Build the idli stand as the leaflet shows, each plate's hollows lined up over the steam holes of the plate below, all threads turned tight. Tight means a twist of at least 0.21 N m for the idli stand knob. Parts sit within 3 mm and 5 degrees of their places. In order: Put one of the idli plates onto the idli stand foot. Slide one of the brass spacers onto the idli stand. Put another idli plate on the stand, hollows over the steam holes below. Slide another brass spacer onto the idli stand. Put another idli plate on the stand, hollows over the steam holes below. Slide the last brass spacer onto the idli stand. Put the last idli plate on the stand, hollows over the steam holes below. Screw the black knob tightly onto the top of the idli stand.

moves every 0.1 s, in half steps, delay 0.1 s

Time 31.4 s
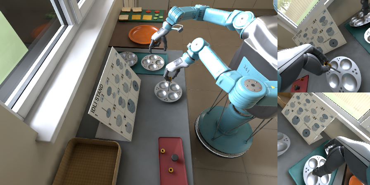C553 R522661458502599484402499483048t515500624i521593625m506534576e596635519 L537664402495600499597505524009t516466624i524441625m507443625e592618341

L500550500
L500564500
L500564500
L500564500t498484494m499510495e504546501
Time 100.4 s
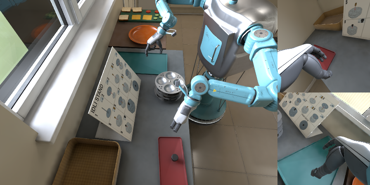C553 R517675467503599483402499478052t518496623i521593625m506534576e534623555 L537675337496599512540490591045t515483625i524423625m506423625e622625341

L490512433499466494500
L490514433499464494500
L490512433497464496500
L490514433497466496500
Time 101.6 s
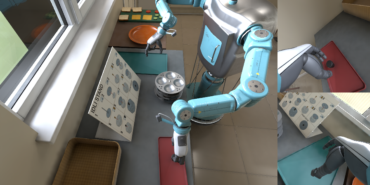C553 R517674467503599483402499478052t518496623i521593625m506534576e534623555 L533681309498599510489490599045t515483625i524423625m506423625e602627348

hold
L503518491
L505536481
R500500500 L503540481
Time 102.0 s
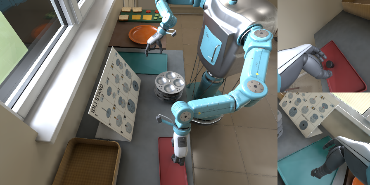C553 R517674467503599483402499478052t518496623i521593625m506534576e534623555 L534685307499599511489489599045t515483625i524423625m506423625e602629348

L502534488
L501530494
L500528498
L500516500
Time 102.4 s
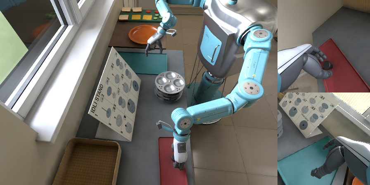C553 R517674467503599483402499478052t518496623i521593625m506534576e534623555 L534692305499599511489489599045t515483625i524423625m506423625e601632349

hold
hold
hold
Lt500496500i500502500m500502500
Lt500494500i500505500m500504500
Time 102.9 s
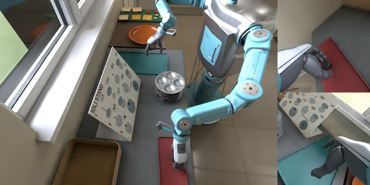C553 R517674468503599483402499478052t518496623i521593625m506534576e534623555 L534692305498599510489489599043t515482625i524424625m506424625e601632349

Lm500504500
Lt500495500i500504500m500504500
Lt500495500i500504500m500504500
Li500504500m500504500
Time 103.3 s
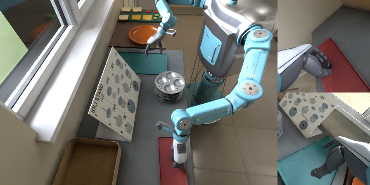C553 R517674467503599483402499478052t518496623i521593625m506534576e534623555 L534692305498599510489489599033t515476625i524429625m506429625e601632349

Lt500495500i500504500m500504500
Lt500495499i500504500m500504500
Lt500498500i500504500m500504500
Lt500496499i500501500m500501500
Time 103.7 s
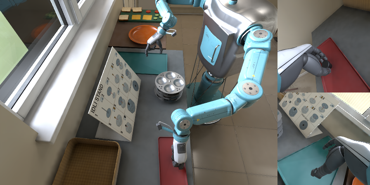C553 R517674467503599483402499478052t518496623i521593625m506534576e534623555 L534692305498599510489489599026t515474625i524433626m506433625e601632349

Lt501488497i499504499m500504498
Lt502480494i499507498m500507497
L500498500t502480494i498509498m500508497
L501480504i498510497m500509497
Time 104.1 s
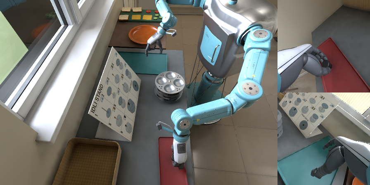C553 R517674467503599483402499478052t518496623i521593625m506534576e534623555 L534692305498599510489489599024t516471624i524432625m506432625e601632349

L500460514500502500500e507476491
L502454540500512500500
L506458568500522498500i499510497
L509462588500526498500
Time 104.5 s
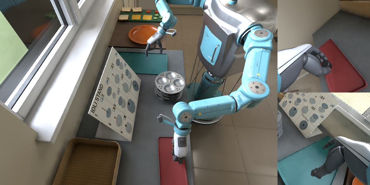C553 R517674467503599483402499478052t518496623i521593625m506534576e534623555 L535683313500599510498490599024t516471624i524433625m507433625e607628346

L509462596500528500500
L509462598502528500500
L509460598502528500500
L507460598502530500500
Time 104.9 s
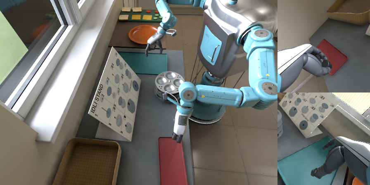C553 R517674467503599483402499478052t518496623i521593625m506534576e534623555 L537674336502600509521490597024t516471624i524433625m507433625e613625344

L507460598502530500500e504484497
L507462598502528498500e494486501
L507462598502528498500e486486504
L507462598502530500500
